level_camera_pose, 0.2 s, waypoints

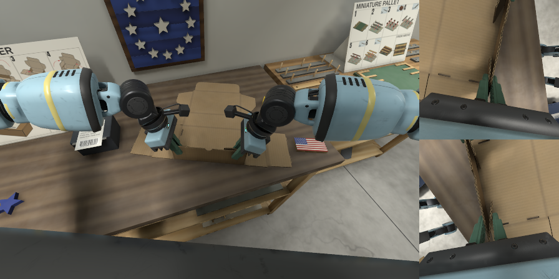R 82 451 293, -33 94 3, 11 1 99, 17. L -98 453 307, 34 94 -3, -9 0 -100, 6. Base. Head 4 53. Camera 511, 0 80 61, 100 0 0
R521613323467594503511501599017 L476613327534594497491500400006 B500500500 E500500

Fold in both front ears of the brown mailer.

R520613323467594504512500599000 L476614326534594496489500401000 E501500
